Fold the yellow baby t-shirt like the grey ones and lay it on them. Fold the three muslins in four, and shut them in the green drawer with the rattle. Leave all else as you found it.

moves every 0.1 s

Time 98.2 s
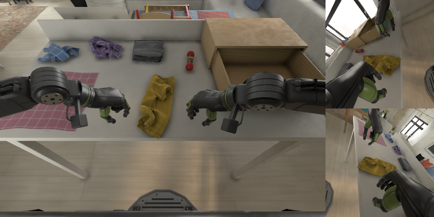C554 R533605319500600499424500565031t515524624i521570626m504570625r488569622l472572609e624548281 L465605321500600500418500443015t515475624i515432626m507457574r490459566l479461560e377555274 E500554

R499493509 L505502502498493497500
R496491517501499500500t500498500e494492509 L508504504497489496500
R494491523 L510505505496486495500
R492492526 L510506505495485494500
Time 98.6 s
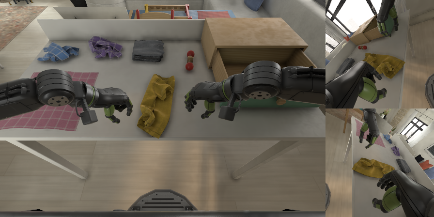C554 R532602325500600500423500564035t515522624i521571626m504572625r488572622l472574609e621545285 L468606323505600496425501433015t515475624i515432626m507457574r490459566l479461560e379557276 E500554

R491493526 L510506505495485494500
R489495527 L509507504496485494500
R487496528 L508507503496485494500
R486498528 L508508502495485494500
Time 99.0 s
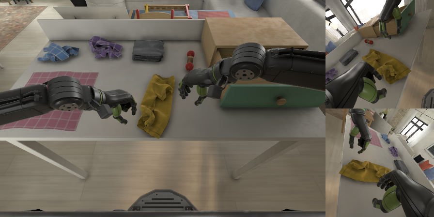C554 R527600337500600500423500564035t515522624i521571626m504572625r488572622l472574609e615544292 L473609325515598492443502418015t515475624i515432626m507457574r490459566l479461560e381561278 E500554

R485499529 L507508502495485494500e503507503
R484500530501499500500 L506509501497491496500
R482502531501497500500 L506509501
R479506533500497500500 L506510500
